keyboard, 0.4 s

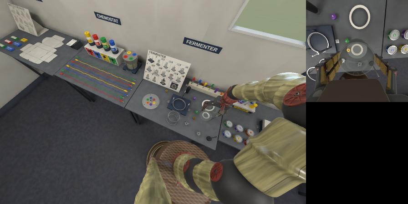R 444 750 283, 1 100 -1, 89 -1 -45, 107. Base. Camera 1722, 0 90 44, 100 0 0

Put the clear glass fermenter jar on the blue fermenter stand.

> a57 r63 w40 e2 x6
